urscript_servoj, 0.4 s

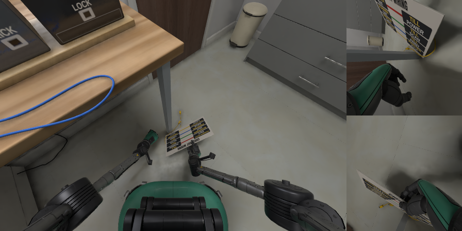R joints 41 21 -82 62 -29 -50 -106, 457 -131 207, 91 19 -37, -24 -48 -84, 0, tips 15 41 124, 23 53 125, 5 54 125, -13 53 121, -28 51 109. L joints 37 11 -47 39 -100 -13 76, 515 166 162, 47 41 -78, -55 83 10, 17, tips 15 -24 124, 15 -69 126, 6 -43 74, -10 -40 66, -21 -39 60. Torso joints 20. Base. Head 0 36. Camera 286 0 984, 43 0 -90, 0 -100 0
servoj([0.7145, 0.3620, -1.4351, 1.0802, -0.5032, -0.8765, -1.8427]) # right
rq_move(255) # right
set_thumb([0.015, 0.041, 0.124]) # right
set_index([0.023, 0.053, 0.125]) # right
set_middle([0.005, 0.054, 0.125]) # right
set_ring([-0.013, 0.053, 0.121]) # right
set_little([-0.028, 0.051, 0.109]) # right
servoj([0.6525, 0.1988, -0.8230, 0.6852, -1.7424, -0.2270, 1.3268]) # left
rq_move(210) # left
set_thumb([0.015, -0.024, 0.124]) # left
set_index([0.015, -0.069, 0.126]) # left
set_middle([0.006, -0.043, 0.074]) # left
set_ring([-0.010, -0.040, 0.066]) # left
set_little([-0.021, -0.039, 0.060]) # left
set_torso([0.020])
set_base([0.000, 0.000, 0.0000])
set_head([-0.0009, 0.6213])

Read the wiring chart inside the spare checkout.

servoj([0.7100, 0.3845, -1.4297, 1.1272, -0.5030, -0.8961, -1.8423]) # right
set_thumb([0.019, 0.072, 0.108]) # right
set_index([0.019, 0.035, 0.116]) # right
set_middle([0.005, 0.048, 0.122]) # right
set_ring([-0.012, 0.048, 0.119]) # right
set_thumb([0.015, -0.024, 0.125]) # left
set_little([-0.021, -0.039, 0.059]) # left
